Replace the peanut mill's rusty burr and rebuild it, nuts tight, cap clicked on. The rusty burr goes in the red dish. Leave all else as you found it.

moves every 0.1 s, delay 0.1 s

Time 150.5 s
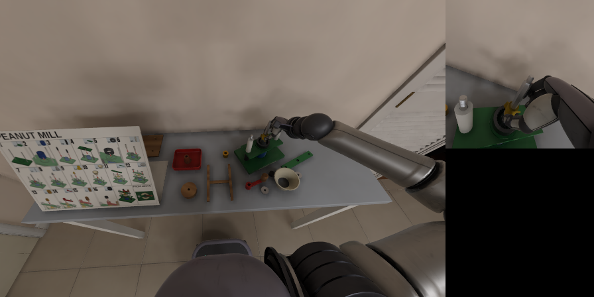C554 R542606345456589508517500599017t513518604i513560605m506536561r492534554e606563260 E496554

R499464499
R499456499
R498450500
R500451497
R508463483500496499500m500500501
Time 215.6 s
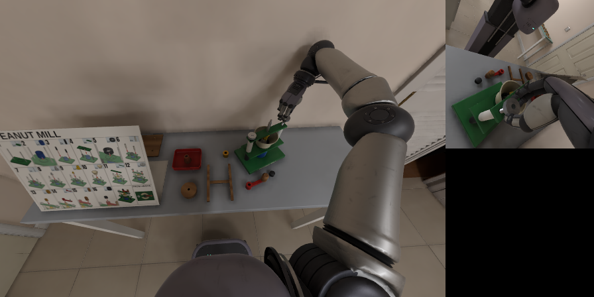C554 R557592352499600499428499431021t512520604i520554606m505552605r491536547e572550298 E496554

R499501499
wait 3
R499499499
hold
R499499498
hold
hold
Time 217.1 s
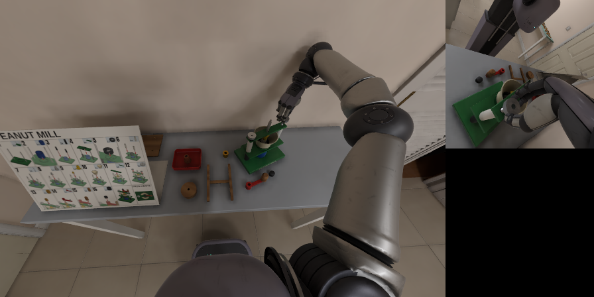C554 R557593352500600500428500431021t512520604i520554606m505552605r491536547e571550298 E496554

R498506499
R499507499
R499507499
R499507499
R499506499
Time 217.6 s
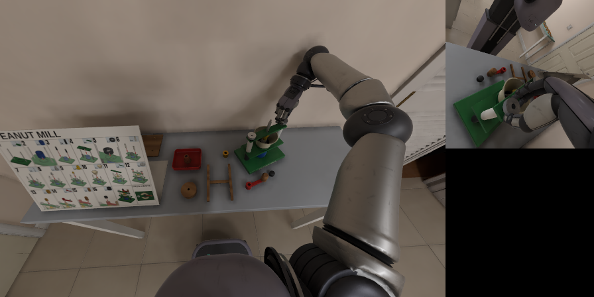C554 R556595352501600499428500431021t513520604i520555606m505552605r491537547e572551298 E496554

hold
hold
hold
R499500499501523499500
R500500499501546499500t502518495m499495498e539491471
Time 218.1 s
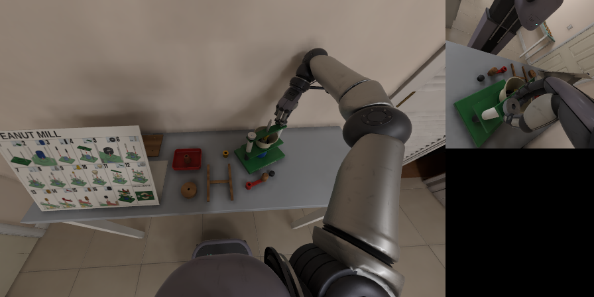C554 R556597353501600499427500431021t513520604i520554605m505552605r491537547e572551298 E496554

R500500499501565499500
R500500499501573500500
R499500499501576501500
R499500498502577501500
R499500498502577501500e531485446
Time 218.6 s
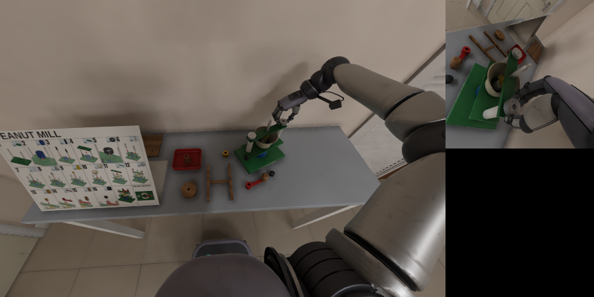C554 R557597353503600499401503510020t511520604i520554605m504552605r491537547e588547283 E496554

R498500498502573501500
R498500498502554502500
hold
hold
Rt507517496
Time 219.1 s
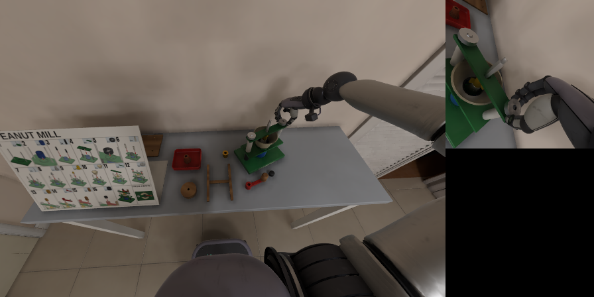C554 R557597353501600500435501576020t509520604i520554605m504553605r491537547e595540268 E496554

hold
hold
R498499499500500500500
hold
Rt508518495i499490497
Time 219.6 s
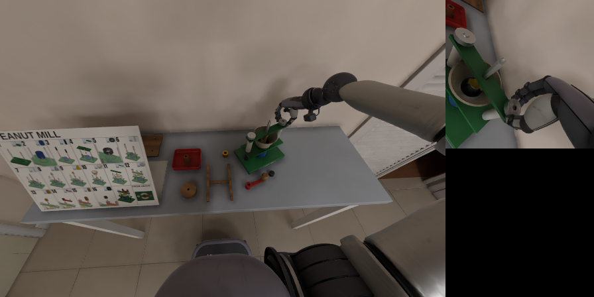C554 R556597353501600500437501578021t510520604i520554605m504553605r491537547e595539267 E496554

hold
Rt506516496i499491497m500495498
Rt502507499i499496499m500498499
Rt499500500i499500500m500501500
Rt499498500i500502500m500502500
Rt500497500i500503500m500503500
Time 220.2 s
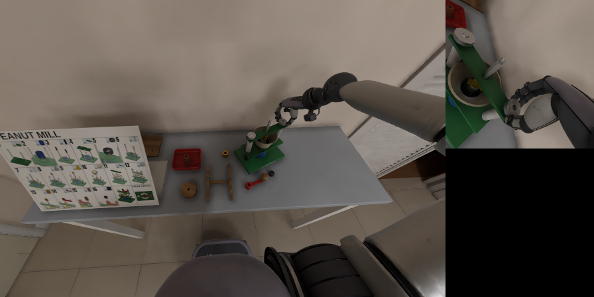C554 R557597353500600500437500578022t510519604i520554605m504553605r491537547e595539267 E496554

Rt501497500i500505500m500504500
Rt502493500i500509500m500511500r500499503
Rt502495500m501509500r500498505
Rt502499500r500498505
Rr500499505
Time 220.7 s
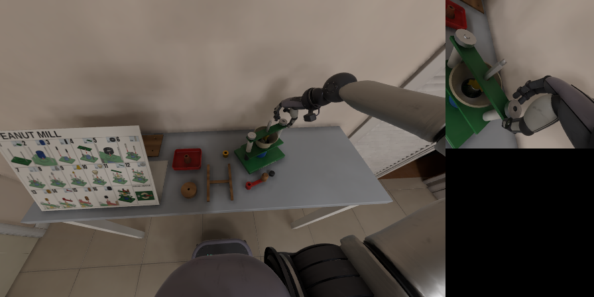C554 R556597353501600500437501578038t511512605i520563605m504563605r491535549e595539267 E496554

Rt501502500r500499504
R498499502
R495498504
R490498503501500501500
R485499501
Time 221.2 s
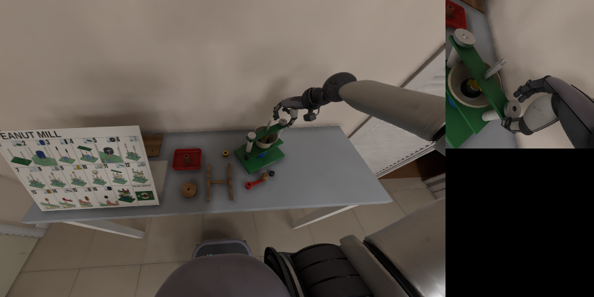C554 R556597353501600500437501578038t512514604i520564605m505565605r491534555e595539268 E496554

R481499501
R479499505t502504500
R483499513t501506500
R489500519
R499500522t499509499
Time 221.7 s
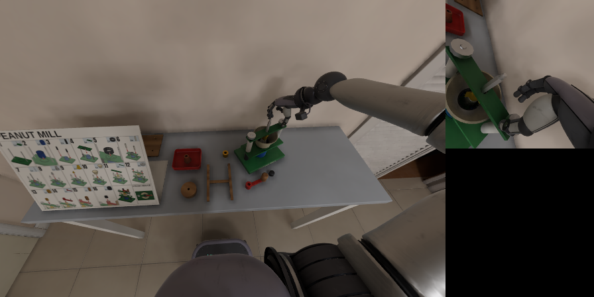C554 R550597355500600500437500578044t514508605i520564605m505565605r491534555e592537271 E496554

R508500520t496509499
R517500514t493506499
R522501505t492502500
R521501494t493498500
R516501485t495495500
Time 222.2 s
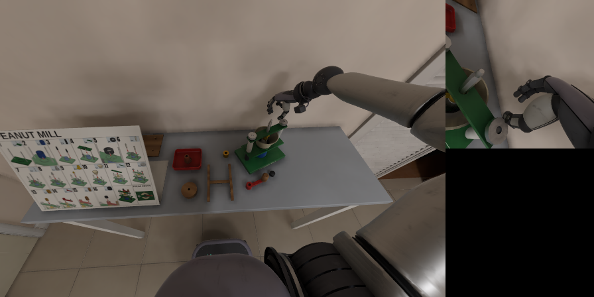C554 R553596361500600501437499578031t514522603i520564605m505565605r491534555e591538274 E496554

R506500480t498493501
R497499479t500493501
R489499482t503493501
R483499486t506494501
R479499494t508497501
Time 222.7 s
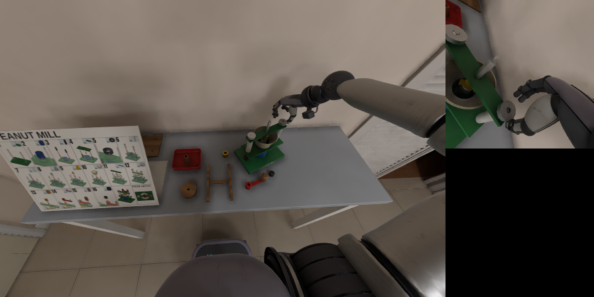C554 R556597356500600501437499578037t505516604i520564605m505565605r491534555e594539269 E496554

R478499503t509501501
R482499512t508505500
R489500519t504506500
R500500521t500507500
R509500519t497506500
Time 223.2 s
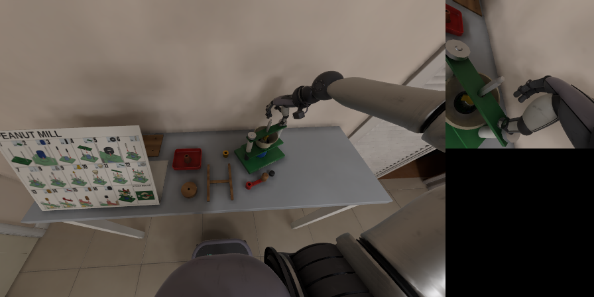C554 R550597357500600500437500578042t518510605i520564605m505565605r491534555e591537272 E496554

R517500512t494506499
R522500505t491503499
R521501494t490498500
R517501485t491493501e514507485
R508501480t494490501e513505483
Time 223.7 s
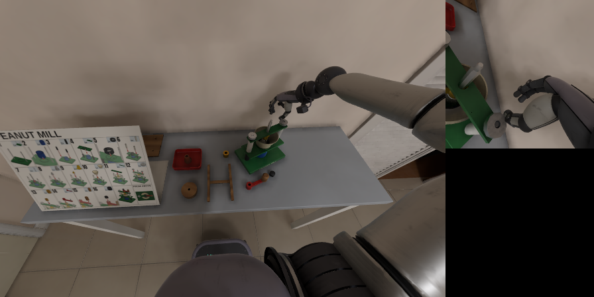C554 R555597361500600501437499578029t515524603i520564605m505565605r491534555e592539274 E496554

R499501478t498488501e511502484
R489500481t502489501e505497488
R483499486t504493501e500494494
R479500495t506497501e495493502
R479500503t505501501e491494508
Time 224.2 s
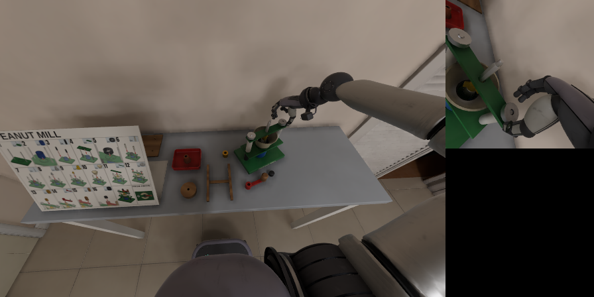C554 R554597355500600501437499578043t508509604i520564605m505565605r491534555e594539269 E496554

R484500512t504504500e489496514
R490500518t502507500e489500517
R499499521t501510500e492503516
R508499520t498511500e496507513
R517500514t494511499e502508506
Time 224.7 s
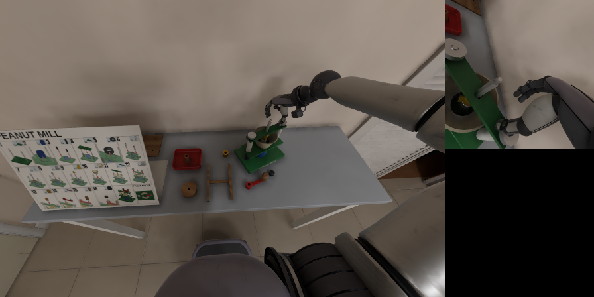C554 R549597358500600500437500578045t519507605i520564605m505565605r491534555e591537274 E496554

R523501506t490506499e507509499
R522501495t489501500e511508491
R517501485t491495500
R508501480t494492501
R500501478t498489501
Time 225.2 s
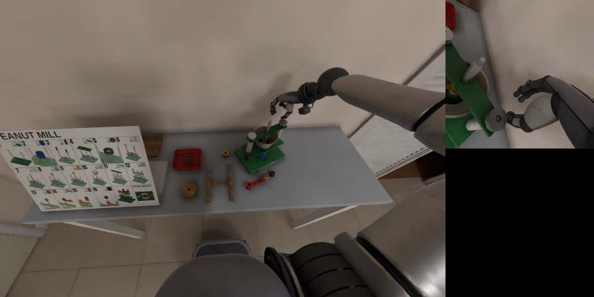C554 R556597360500600501437499578028t510524603i520564605m505565605r491534555e593540273 E496554

R490500481t502489502
R484500485t506490501
R479500494t508494501
R478499502t510499501
R482499511t509504501
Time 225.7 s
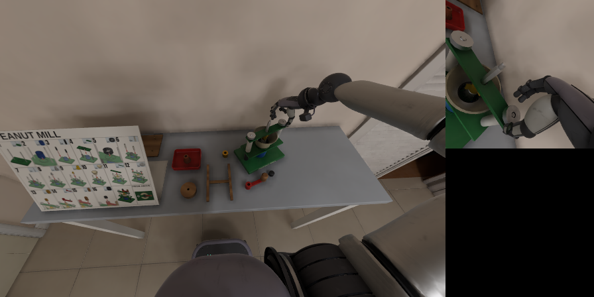C554 R553597354500600501437499578045t507507604i520564605m505565605r491534555e594539269 E496554

R489500518t506507500
R500500521t502509500
R509500519t499508500
R517500512t495507500
R522500505t492504500
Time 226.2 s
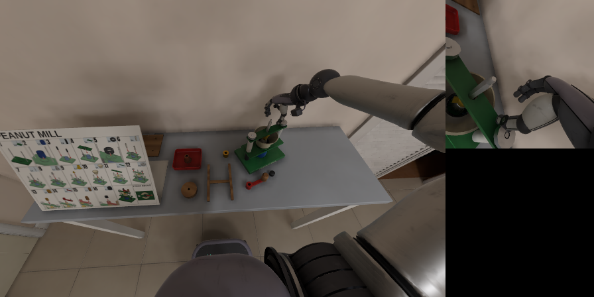C554 R550597359500600500437500578041t521511605i520564605m505565605r491534555e591538275 E496554

R521501494t490499500
R517502485t490494500
R509502479t492490501
R501502477t496487501
R498501478t500487501
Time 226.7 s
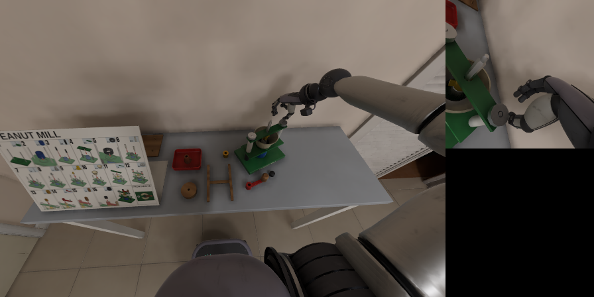C554 R556597358500600501437499578029t508523603i520564605m505565605r491534555e593540271 E496554

R500500482t504490501
R502500487t506495501
Rt504501500
Rt503504500
hold
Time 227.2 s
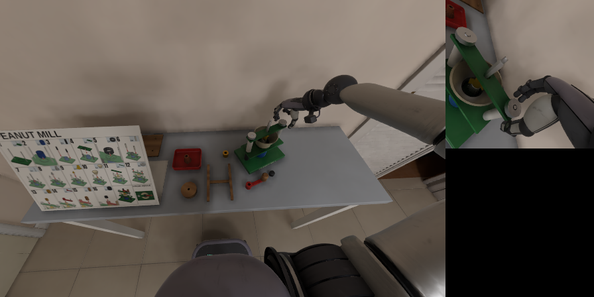C554 R557598353500600501437499578043t511509605i520564605m505565605r491534555e596540267 E496554

Rt501503500
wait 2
R496498503
R493497506499500499500
R487498506e494497509
R483499502
